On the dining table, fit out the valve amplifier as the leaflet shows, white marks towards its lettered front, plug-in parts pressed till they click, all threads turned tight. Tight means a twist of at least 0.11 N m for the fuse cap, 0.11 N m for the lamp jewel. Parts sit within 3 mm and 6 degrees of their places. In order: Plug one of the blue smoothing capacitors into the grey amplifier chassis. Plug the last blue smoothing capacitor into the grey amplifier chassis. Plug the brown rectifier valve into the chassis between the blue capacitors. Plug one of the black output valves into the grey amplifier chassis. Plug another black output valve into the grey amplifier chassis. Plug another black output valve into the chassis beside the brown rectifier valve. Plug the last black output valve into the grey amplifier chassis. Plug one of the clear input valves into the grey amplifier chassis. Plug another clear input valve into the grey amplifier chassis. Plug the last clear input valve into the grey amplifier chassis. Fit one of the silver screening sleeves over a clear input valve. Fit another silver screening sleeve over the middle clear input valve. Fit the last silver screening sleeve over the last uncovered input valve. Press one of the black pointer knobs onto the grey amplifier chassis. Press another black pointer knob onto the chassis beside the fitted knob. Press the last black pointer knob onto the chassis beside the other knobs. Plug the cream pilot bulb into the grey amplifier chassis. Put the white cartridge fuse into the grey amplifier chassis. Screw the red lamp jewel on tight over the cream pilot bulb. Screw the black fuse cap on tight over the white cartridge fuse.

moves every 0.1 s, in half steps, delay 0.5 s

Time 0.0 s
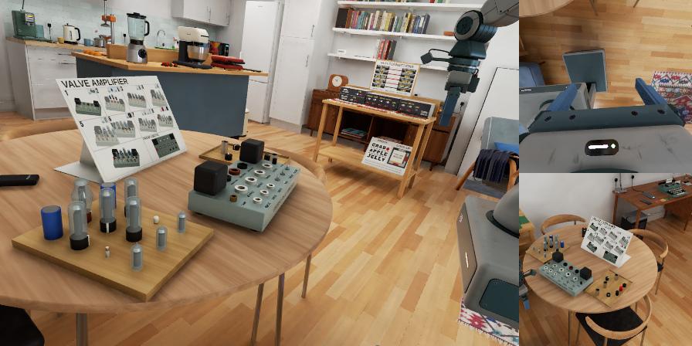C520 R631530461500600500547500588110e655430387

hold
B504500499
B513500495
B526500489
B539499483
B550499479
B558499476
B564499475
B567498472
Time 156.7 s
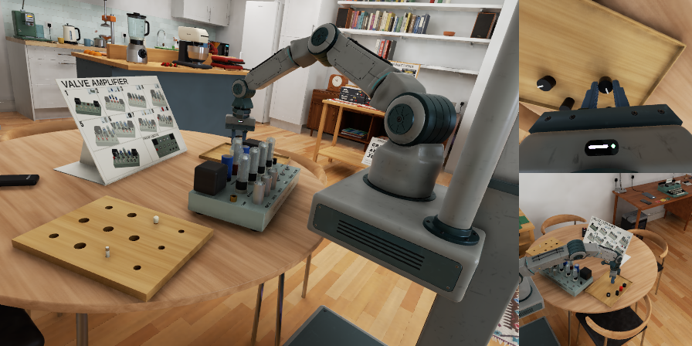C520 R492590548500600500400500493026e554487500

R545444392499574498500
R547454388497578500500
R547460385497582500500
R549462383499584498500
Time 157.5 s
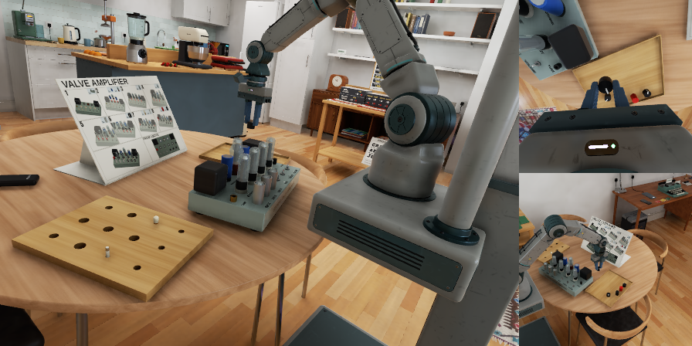C520 R504560519500600501423499563026e563452476

R546494383499574498500
R543526396499568498500
R536560413497562500500
R525584440497552500500
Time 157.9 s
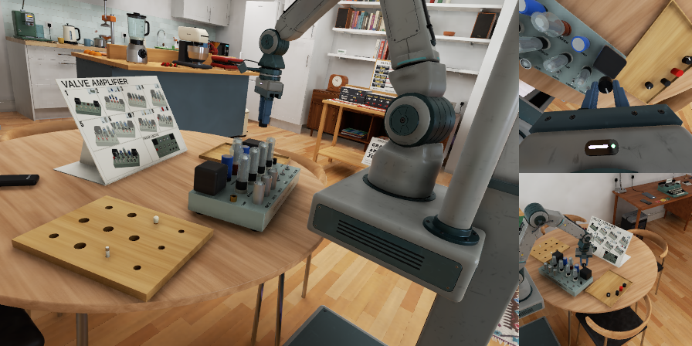C520 R513552495500600501471499596026e570439455

R516594462500542500500
R507586479500530500500
R504568489500518500500
R503544498500508500500
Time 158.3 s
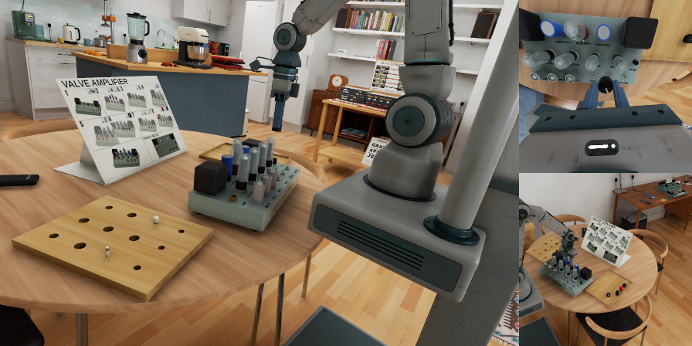C520 R523551472500600501524499597026e578433438

R502528499
R500514500
R500504500
hold
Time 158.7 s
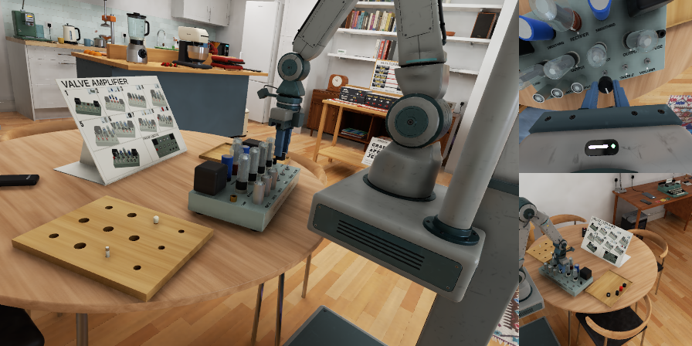C520 R526569462500600500553500585026e569436443

hold
hold
hold
hold
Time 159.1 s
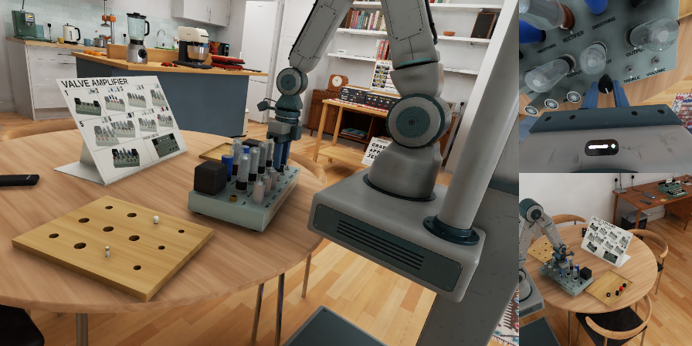C520 R527576462500600500556500583026e563439447

R500502500
R500508500
R501512502
R501512502
R500508500
R500508500
R500510500
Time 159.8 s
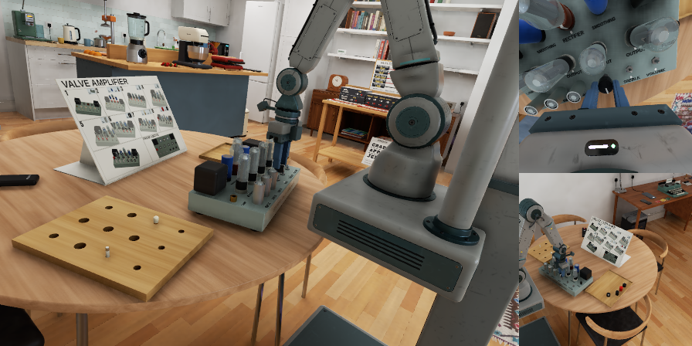C520 R527576462500600500556500583026e563439447

R500510500
R500510500
R500510500
R500510500
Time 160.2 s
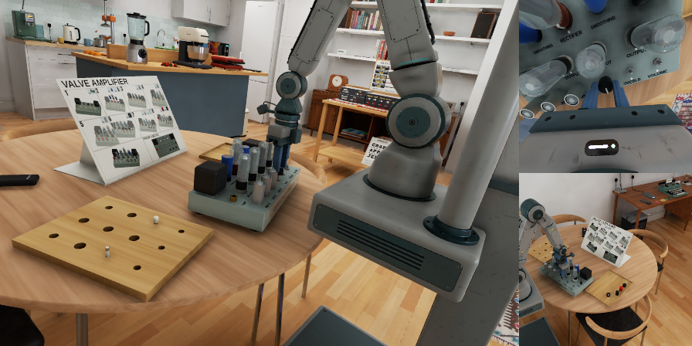C520 R527578462500600500556500583026e561440448

R500510500
R500510500
R500510500
R500514500
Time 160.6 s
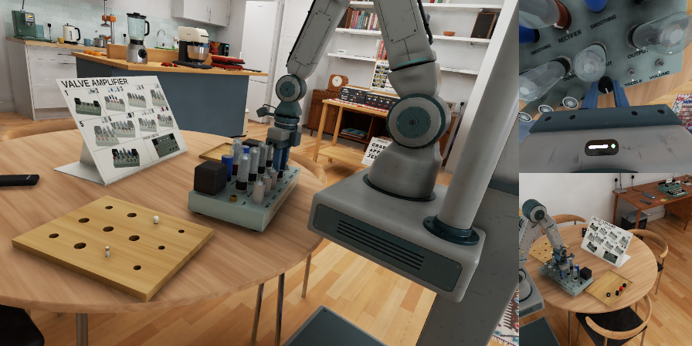C520 R527580462500600500556500583026e559441449

R500516500
R500514500
hold
hold
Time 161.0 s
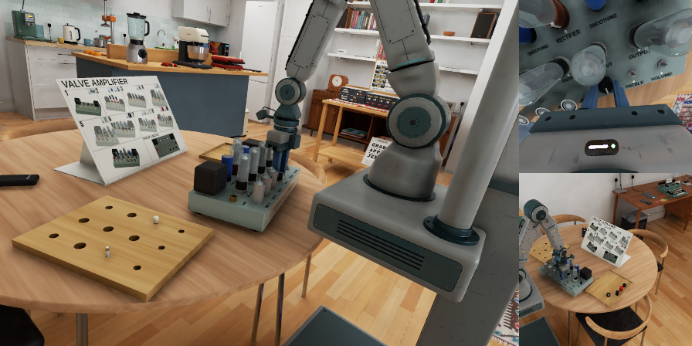C520 R527582462500600500556500583026e557442449

R500506500
R500498500
R500496500
hold
